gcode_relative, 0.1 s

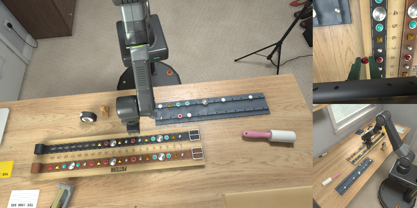R 562 -116 90, 0 0 -100, 99 -12 0, 17. Base. Camera 870 -47 928, -43 5 -90, 21 98 -5

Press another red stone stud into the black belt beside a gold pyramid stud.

G91 G1 X2.4 Y-24.2 Z0.3 A0.0 B0.0 C0.0 S0.0
